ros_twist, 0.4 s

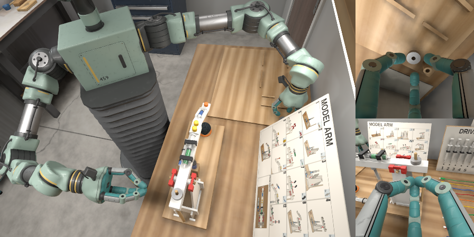R 588 16 243, 38 90 -22, 76 -44 -49, 0, tips 0 -8 146, 6 4 147, -7 4 147. L 412 612 53, 0 0 -100, -46 89 0, 37, tips 0 26 146, 23 -13 147, -23 -13 147. Base. Camera 806 132 799, -59 6 -81, 29 95 -13

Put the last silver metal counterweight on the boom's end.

right_twist: {linear: {x: 0.000, y: 0.000, z: 0.000}, angular: {x: 0.00, y: 0.00, z: 0.00}}
right_gripper: {position: 0.000}
right_thumb: {thumb_x: 0.000, thumb_y: 0.000, thumb_z: 0.000}
right_index: {index_x: 0.000, index_y: 0.000, index_z: 0.000}
right_middle: {middle_x: 0.000, middle_y: 0.000, middle_z: 0.000}
left_twist: {linear: {x: 0.003, y: -0.002, z: -0.048}, angular: {x: 0.00, y: 0.00, z: 0.00}}
left_gripper: {position: 0.037}
left_thumb: {thumb_x: 0.000, thumb_y: 0.000, thumb_z: 0.000}
left_index: {index_x: 0.000, index_y: 0.000, index_z: 0.000}
left_middle: {middle_x: 0.000, middle_y: 0.000, middle_z: 0.000}
cmd_vel: {linear: {x: 0.000, y: 0.000}, angular: {z: 0.000}}
